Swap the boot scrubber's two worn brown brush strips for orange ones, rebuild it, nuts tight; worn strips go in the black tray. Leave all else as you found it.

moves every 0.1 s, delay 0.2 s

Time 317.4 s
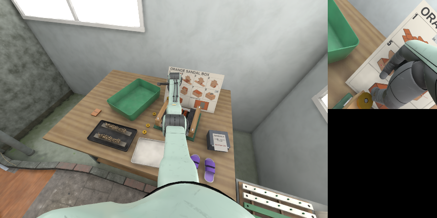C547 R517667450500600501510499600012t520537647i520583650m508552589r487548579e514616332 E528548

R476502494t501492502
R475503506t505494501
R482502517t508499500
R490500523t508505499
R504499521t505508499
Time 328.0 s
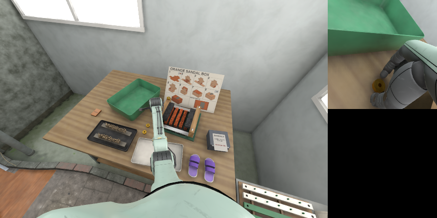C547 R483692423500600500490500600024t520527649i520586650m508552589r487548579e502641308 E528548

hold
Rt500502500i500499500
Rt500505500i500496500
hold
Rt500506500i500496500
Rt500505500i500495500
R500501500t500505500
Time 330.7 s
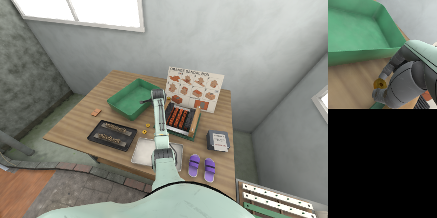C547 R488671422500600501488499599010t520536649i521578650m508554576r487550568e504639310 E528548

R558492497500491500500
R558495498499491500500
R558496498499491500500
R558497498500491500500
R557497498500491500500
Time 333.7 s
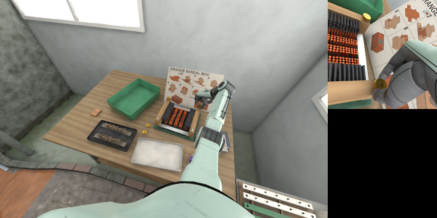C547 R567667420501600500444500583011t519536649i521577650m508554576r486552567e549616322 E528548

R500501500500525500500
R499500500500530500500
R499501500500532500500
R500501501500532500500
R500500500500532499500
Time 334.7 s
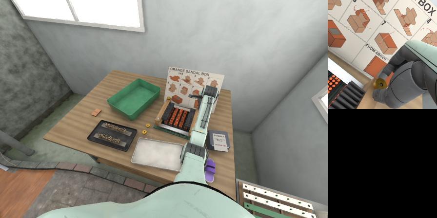C547 R567667421500600500532500595011t519536649i521577650m508554576r486552567e534634313 E528548

R500501501499532499500
R500501501499533499500
R500501500499534500500
R500501500500534500500
R500501500499533499500
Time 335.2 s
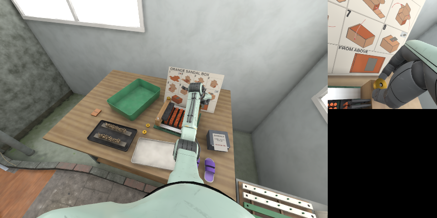C547 R567667421500600500581500558011t520536649i521577650m508554576r486552567e526631318 E528548

R500500500499522499500
hold
R500500500500502500500
hold
hold
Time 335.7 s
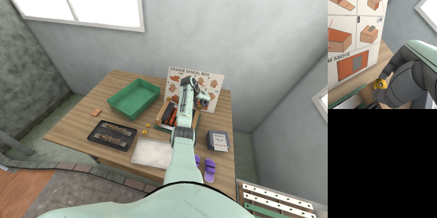C547 R567667421501600500599499516011t520536649i521577650m508554576r486552567e523621327 E528548

hold
hold
R502500500t501509498i501491498
R503500500t500502500i500498500
R504500500t500499500i500501500
R506501502500498500500
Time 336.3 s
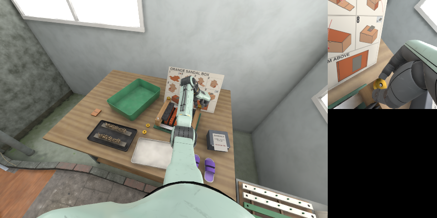C547 R568667421501600500599499516012t519534649i521577650m508554576r486552567e523621328 E528548

R508501511499492500500t500501499i500502500
R511501519499485500500t501502499i500502500
R517501518500482500500t502502499i499505500
R523500512501482500500t501504499i499503500
R522500498501481500500t498505499
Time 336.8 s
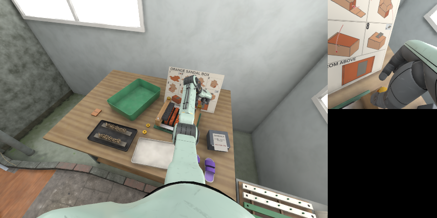C547 R572667427501600499594500534021t521527650i520580650m508554576r486552567e527617329 E528548

R517499486501481500500t497504499
R504500480500481500500t494501499
R489501481500480500500t494497500
R479502489500480500500
R474502498500481500500t499493501
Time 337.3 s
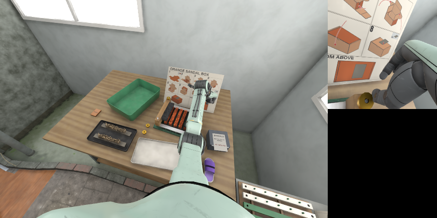C547 R576667422501600500576500565013t518536647i520582650m508554576r486552567e531629319 E528548

R475501509500481501500t501493501
R479501518500481501500t505495501
R490500524500481501500t507499501
R501500525501483500500t507503501
R515499518501490500500t505506500
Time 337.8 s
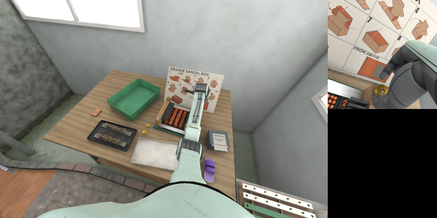C547 R566668426501600499551500586025t516524649i520582650m508554576r486552567e530631317 E528548

R524499507t501508499
R525499493t497508499
R520500482t493504499
R508501476t491498500
R495502476t493494501
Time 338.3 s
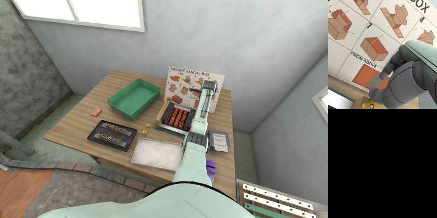C547 R574667430501600500540500592012t526537648i520582650m508554576r486552567e536624321 E528548

R483502484t495491502
R476501495t499490502
R477501507t502492502
R483501516t506496501
R493500522t507501500
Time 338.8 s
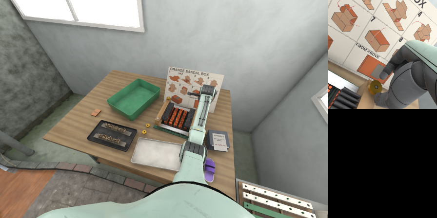C547 R567667423501600500540500592023t513526649i520582650m508554576r486552567e533632315 E528548

R504500523t506505500
R516499516t504508499
R524500506t501509499
R526500492t498508499
R520500481t493504499
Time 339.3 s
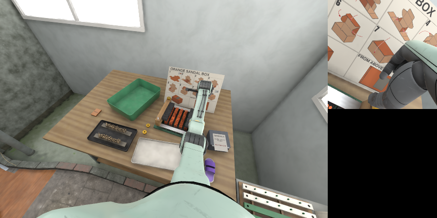C547 R569667432500600500540500592023t526526650i520582650m508554576r486552567e534625321 E528548

R507501476t492498500
R493502476t493494500
R483501484t496492501
R476501495t499491501
R477501507t503492502
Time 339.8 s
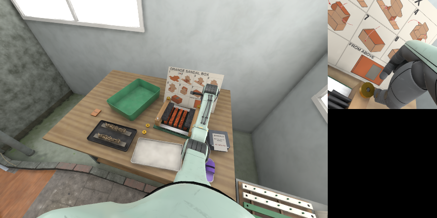C547 R573667423501600501540499592013t516536647i520582650m508554576r486552567e536630316 E528548

R482502516t506496501
R492501523t508501501
R503501526t507506500
R517500519t504507500
R527499507t500505499m500500501r500499501
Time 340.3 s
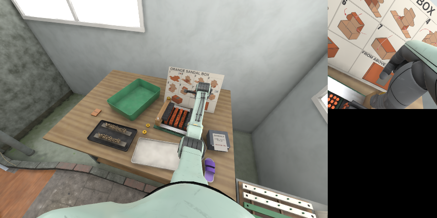C547 R565668430501600500540500592026t520523649i520582650m508554576r486552567e532629318 E528548

R527499491t498502500i500501500m500499505r500498505
R519499478m500499507r500498506
R503501474m500498506r500498507
R488501478t499498500m500498504r500499505
R479501487m500499504r500499504
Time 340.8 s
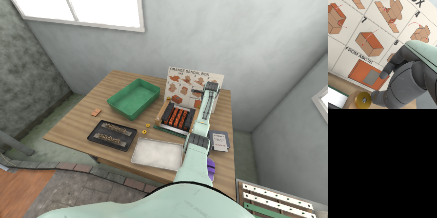C547 R576667427500600500540500592018t520530649i520583650m508553581r487550572e537625320 E528548

R476500496
R478500507
R483500517t505501500m500501502
R492499524t505503500
R501500526t503505499
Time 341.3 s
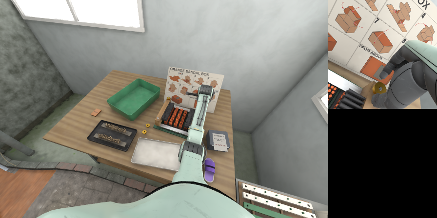C547 R566668424501600500540500592024t517525649i520583650m508551586r487549577e533632315 E528548

R504500516t501505499
Rt499503500
R500499499t498500500m500500501r500500501
Rm500500502r500500502
R500500501
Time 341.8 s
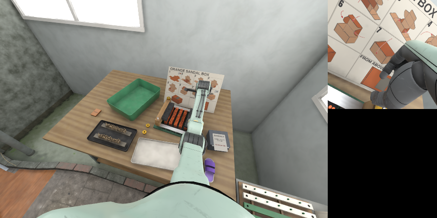C547 R566668432500600500540500592018t521531649i520583650m508552587r487549577e533625322 E528548

R499501502
R497500501500498500500r500500501
R492499494500492500500
R487500487500485500500
R489500481500477500500
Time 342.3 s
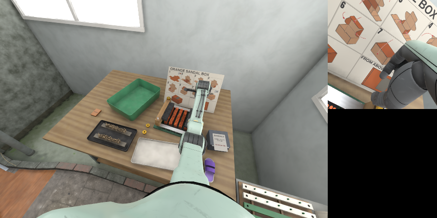C547 R564668431501600500535500594019t520530649i520583650m508552589r487549580e533626320 E528548

R495500478500471501500
R503500479500468501500
R509500483500468501500
R513500490501469501500
R515500498502470502500
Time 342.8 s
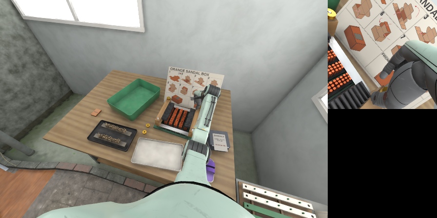C547 R562668422501600501489500599019t520530649i520583650m508552589r487549580e537631315 E528548

R512500501502477502500
R507500501501489501500
hold
hold
hold
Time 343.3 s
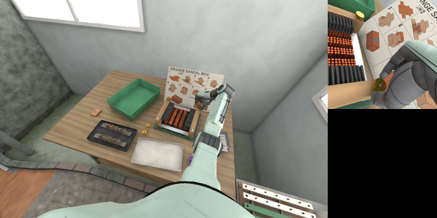C547 R567668421499600503452497587019t520530648i520583650m508552589r487549580e547621319 E528548

Rt499503500i500496500
Rt500504500i501494500
Rt500504500
R499500500t500504500i500494500
Rt500504500i500499500
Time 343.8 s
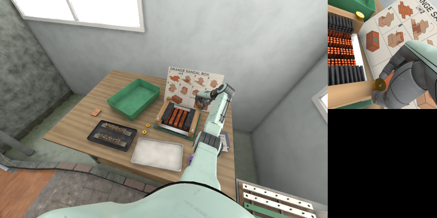C547 R567668421499600503452497588014t519533648i521579650m508552589r487549580e547621319 E528548

Rt501505499i501493498
Rt502518495i503481494m500501497r500500497
Rt503530489i505469488m500500496r500500496
R500500500500503500500t504533487i506467486
R500499500500509500500t504534487i506466486m500500496r500500497
R500499500500515500500m500500496r500500497
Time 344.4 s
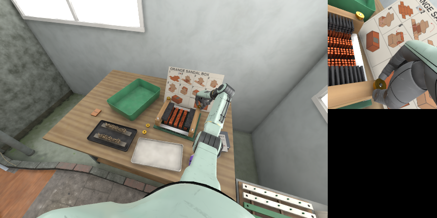C547 R567668421499600503452497588010t519536648i521576650m508552586r487549577e547621319 E528548

R500499500500519500500t506533487m500500496r500500497
R499500500500523500500t507534487m500500496r500501497
R500500500501526500500t510534487m500500496r500501497
R500499499501527499500
R501500500500528499500t516534487m500501497r500501497
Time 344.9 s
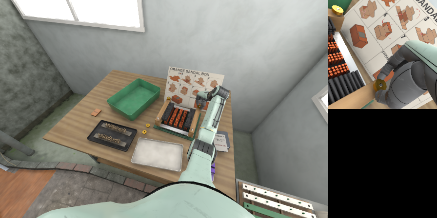C547 R567668421499600503485497599008t511536648i524574650m508552580r487549572e542629314 E528548

R502500500500528500500
R501500499500527500500
R501500499500521500500t516534487m500501499r500501498
R501499499500511500500
Rt518534486
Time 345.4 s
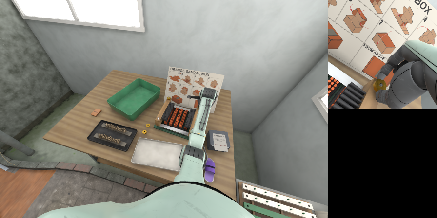C547 R567668421501600504534496594009t512536648i525575650m508553576r487551569e533636311 E528548

hold
Rt519534486
R500499500t510518495i500482493
Rt499500500i500499500
Rt499500500i500501500
Rt500499500
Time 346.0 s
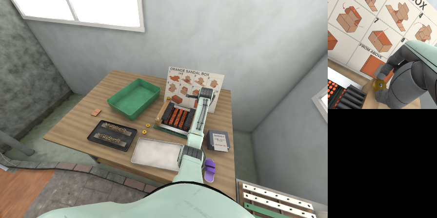C547 R567668421501600504539496592010t513536648i525575650m508554576r487551567e532636311 E528548

R500500499i500501500
Rt501499500
Rt501496500i499504500m500500501r500500501
Rt505491500i498509499m500499506r500498506
Rt506492501i495511499m500500507
Rt505496500i495506499m500500507r500499506
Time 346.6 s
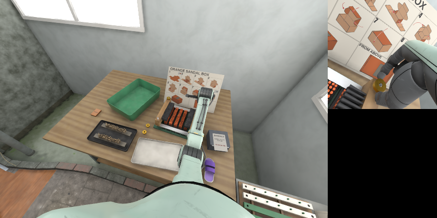C547 R567668421502600504540496592018t513530648i524581651m508554577r487551569e532636311 E528548

Rt504499501i497501500m499500507r500499506
Ri499498500m499499506r500499506
Rt503500500m500499505
Rm500500502
R499495500t502500500m500500501r500500501
